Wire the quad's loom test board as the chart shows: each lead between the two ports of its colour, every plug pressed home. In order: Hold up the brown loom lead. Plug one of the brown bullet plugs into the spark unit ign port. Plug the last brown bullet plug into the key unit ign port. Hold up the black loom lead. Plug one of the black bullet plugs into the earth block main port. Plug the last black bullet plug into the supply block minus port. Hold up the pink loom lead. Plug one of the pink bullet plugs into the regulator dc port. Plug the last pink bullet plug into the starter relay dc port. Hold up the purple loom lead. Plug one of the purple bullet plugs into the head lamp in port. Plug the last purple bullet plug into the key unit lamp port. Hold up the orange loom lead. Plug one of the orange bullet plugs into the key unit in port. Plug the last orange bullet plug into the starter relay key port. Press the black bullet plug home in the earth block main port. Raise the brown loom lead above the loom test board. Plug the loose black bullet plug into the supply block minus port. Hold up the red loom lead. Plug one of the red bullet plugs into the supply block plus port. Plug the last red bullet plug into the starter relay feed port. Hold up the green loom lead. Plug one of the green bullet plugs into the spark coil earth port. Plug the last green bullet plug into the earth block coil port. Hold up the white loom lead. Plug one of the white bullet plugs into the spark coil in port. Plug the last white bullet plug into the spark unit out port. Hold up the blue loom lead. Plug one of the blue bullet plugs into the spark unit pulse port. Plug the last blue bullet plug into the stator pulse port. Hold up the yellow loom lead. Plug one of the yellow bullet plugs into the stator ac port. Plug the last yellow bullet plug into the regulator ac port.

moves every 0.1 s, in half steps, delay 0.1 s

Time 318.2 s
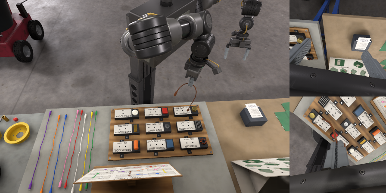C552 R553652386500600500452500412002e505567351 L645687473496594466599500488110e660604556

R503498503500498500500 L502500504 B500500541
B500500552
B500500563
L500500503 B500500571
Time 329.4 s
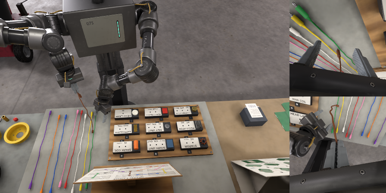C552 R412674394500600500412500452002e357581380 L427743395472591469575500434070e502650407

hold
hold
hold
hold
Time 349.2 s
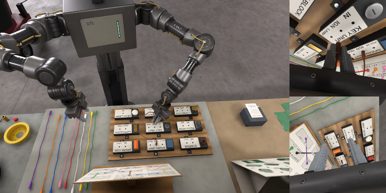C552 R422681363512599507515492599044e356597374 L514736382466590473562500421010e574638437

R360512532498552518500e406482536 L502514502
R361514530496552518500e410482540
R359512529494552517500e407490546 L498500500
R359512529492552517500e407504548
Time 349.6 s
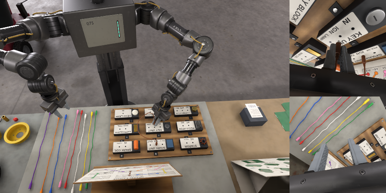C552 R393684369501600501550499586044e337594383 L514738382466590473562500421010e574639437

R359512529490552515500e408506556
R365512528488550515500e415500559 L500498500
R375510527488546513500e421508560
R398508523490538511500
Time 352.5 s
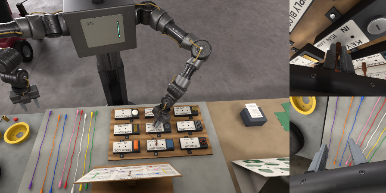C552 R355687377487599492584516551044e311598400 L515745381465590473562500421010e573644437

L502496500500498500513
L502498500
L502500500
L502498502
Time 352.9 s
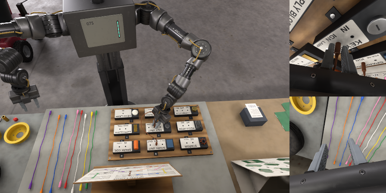C552 R355687377487599492584516551044e311598400 L515744381465590472563500422023e573644437

L505484507
L513464510e515470508
L518440515e524452515
R500500502 L522420517
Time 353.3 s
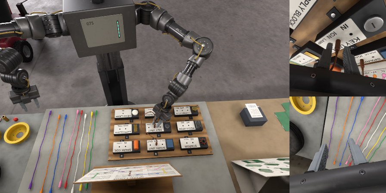C552 R355687377487599492584516551044e311598400 L517738383465590472563500422023e576638439

L518398517
L514382514
Re500502500 L509372511e521414525
L501372510502500498540e510412517
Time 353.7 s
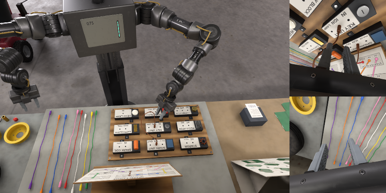C552 R355687377487599492584516551044e311599400 L520714386465589472563500422023e582623446

L470384512505494497540e492420497
L436400513506488497540e470430470
L401434513507484495526e442442436
L384464510509482493500e419454412
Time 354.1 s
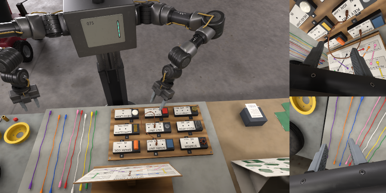C552 R355687377487599492584516551044e311599400 L509694389470591472568500427069e577608441

L382484508509482493500e404464406
L396488506507484493500
L422494508505488495500
L449496507503492496500
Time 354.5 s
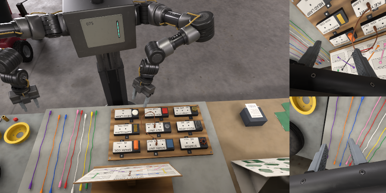C552 R355687376487599492584515551044e311599400 L488692390477594474576500435069e558602424

R504498503 L477498505
L494498501
hold
R500500500
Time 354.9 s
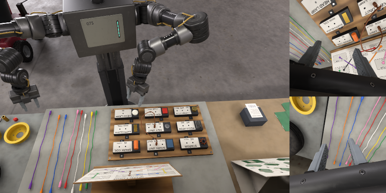C552 R355687377487599492584516551044e311599400 L485691390479594474577500437069e554602422

hold
R500500500 B500500501
B500500507
B500500517
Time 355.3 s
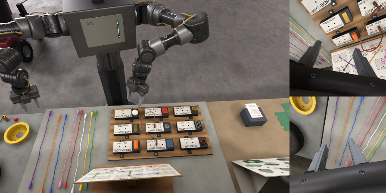C552 R356687376487599492584515552044e312599399 L485691391479594474578500437069e555602422

B500500528
R504498499 L506500501 B500500537
B500500545
B500500553
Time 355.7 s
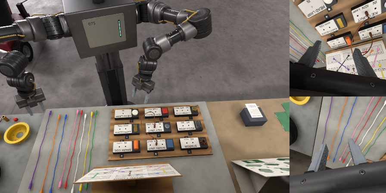C552 R369687369488599490578516560044e322599387 L496691396481594472584500445069e562602435

R502500500 L501500502500498500500 B500500560
B500500566
B500500572
B500500577
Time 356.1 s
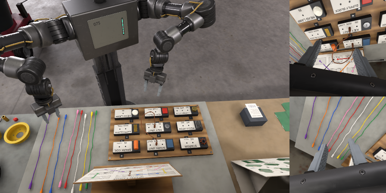C552 R394687358490599488566515574044e346599368 L514691410487594469593500463069e572602460

R504498502500498500500 B500500580
B500500582
B500500584
R499500502 B500500584
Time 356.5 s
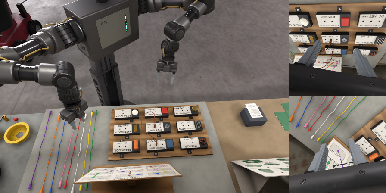C552 R429687352493599486545515588044e379598350 L533691431495594466599500486069e577602493

B500500585
B500500582
B500500579
B500500575
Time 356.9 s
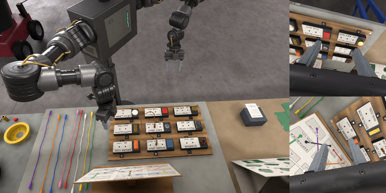C552 R464687355496599485523515596044e416599341 L546691456503594466599500510069e574602527

B500500570
R497500499 B500500564
B500500557
R497500499 B500500550
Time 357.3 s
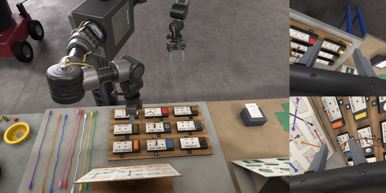C552 R491687363499599485504515599044e446599340 L552691478510594467596500529069e565602553

B500500542
R497500499 L499500498 B500500533
B500500524
R497500499500502500500 L499498496 B500500515
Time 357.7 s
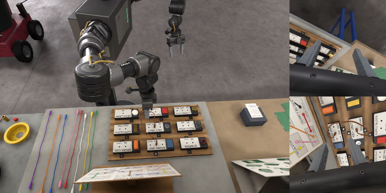C552 R504687370501599484494516599044e462599342 L554692490513594469592500539069e559602566

R497500497 L499498496 B501500506
B507500501
B518500499
B531500499
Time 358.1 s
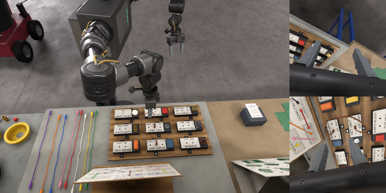C552 R507686369502599484494516599044e467599341 L555691491514594469592500540069e561601567

B542500499
B551500500
B559500500
B564500500
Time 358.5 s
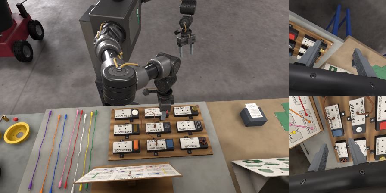C552 R529687365501599484494516599044e487599337 L577691486513594469592500540069e581601562

B567500500
B566500500
B565500500
B560500500
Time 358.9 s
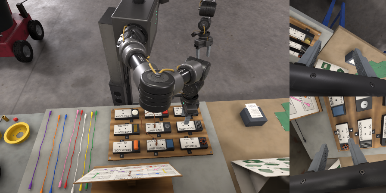C552 R556687359501599485494515599044e514599331 L604691480513594469592500540069e609601557

B552500500
B542500500
B532500500
B520500500
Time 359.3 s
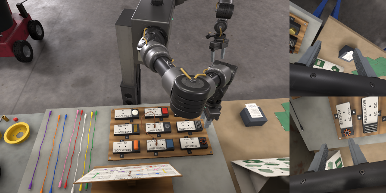C552 R575687355501599485494515599044e533599327 L623692476513594469592500540069e627601553

B509500500
hold
hold
hold
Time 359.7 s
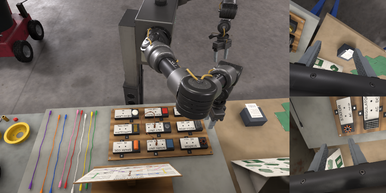C552 R576687355501599485494516599044e535599327 L624691476513594469592500540069e629601552

hold
hold
R503514484500500500490
R500528466
